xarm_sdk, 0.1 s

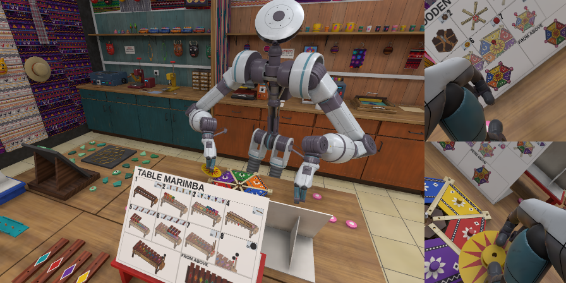R 483 -79 893, 0 0 -100, 76 64 0, 17, tips 24 31 134, 26 82 135, 9 55 80. L 418 384 904, -1 2 -100, -97 -25 1, 16, tips 24 -32 133, 26 -83 136, 8 -54 93. Base. Camera 1234 590 1536, -68 -60 -43, -66 75 1
right.set_servo_cartesian([483.4, -78.8, 892.8, 179.8, 0.0, 130.1])
right.set_gripper_position(119)
right.move_thumb(24.4, 31.5, 134.0)
right.move_index(26.5, 82.4, 135.2)
right.move_middle(8.7, 54.6, 79.8)
left.set_servo_cartesian([417.8, 383.6, 904.4, 179.5, 1.0, -75.4])
left.set_gripper_position(115)
left.move_thumb(24.2, -32.3, 133.4)
left.move_index(25.9, -83.4, 135.8)
left.move_middle(8.3, -54.2, 92.7)
base.move(0.0, 0.0, 0.0)

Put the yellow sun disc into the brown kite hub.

right.set_servo_cartesian([457.3, -19.9, 892.8, 179.9, 0.1, 130.2])
right.set_gripper_position(10)
right.move_thumb(24.6, 39.3, 130.9)
right.move_index(27.6, 74.1, 131.8)
right.move_middle(8.7, 54.5, 79.7)
left.set_servo_cartesian([419.1, 446.0, 907.3, 179.6, 0.6, -82.6])
left.set_gripper_position(113)
left.move_thumb(24.4, -31.7, 133.4)
left.move_index(25.9, -83.5, 135.7)
left.move_middle(8.8, -54.8, 92.6)
